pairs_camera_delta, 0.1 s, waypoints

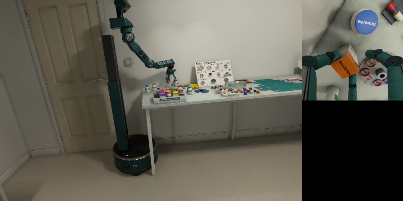R 233 -229 2113, 9 94 31, 20 29 -93, 63, tips 0 -40 153, 35 20 153, -34 20 152. Base. Camera 1396, -9 -95 -31

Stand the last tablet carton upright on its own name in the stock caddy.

position x=+0 y=+2 z=+0 rotation rx=+0.2 ry=+0.8 rz=+0.4 grip=-12 thumb thumb_x=+0 thumb_y=+6 thumb_z=+0 index index_x=-6 index_y=-4 index_z=-2 middle middle_x=+5 middle_y=-3 middle_z=-1 | base forward=+0 left=+0 turn_left=+0.0
